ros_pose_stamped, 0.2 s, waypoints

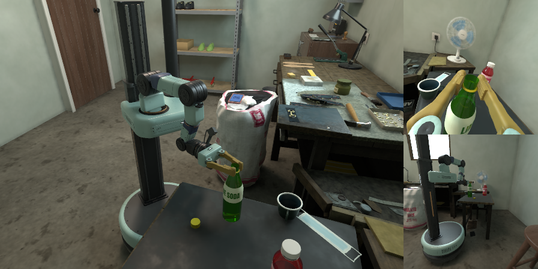R 446 106 705, 96 27 0, 27 -96 -1, 22. Camera 918 -297 1167, -75 45 -49, 51 86 0
pose: {position: {x: 0.4458, y: 0.1064, z: 0.7046}, orientation: {x: -0.700, y: -0.093, z: -0.701, w: 0.098}}
gripper: {position: 0.0217}

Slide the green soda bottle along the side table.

pose: {position: {x: 0.4457, y: 0.1064, z: 0.7040}, orientation: {x: -0.702, y: -0.093, z: -0.700, w: 0.098}}
gripper: {position: 0.0555}
